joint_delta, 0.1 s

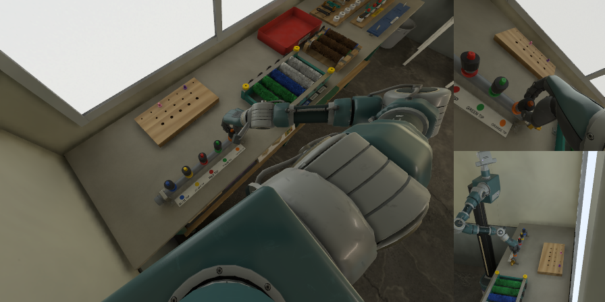R joints -4 72 -35 120 24 -38 45, 395 -266 113, 1 -1 -100, 97 26 0, 25, tips 14 27 124, 23 66 125, 6 66 125, -10 42 56, -22 41 51. Torso joints 905. Base. Head -34 66. Camera 102 -40 753, 33 -23 -91, -57 -82 0

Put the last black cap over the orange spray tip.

R459418559533387323671485t502513497i499494499m500492498r500500500l500500500 B500500500
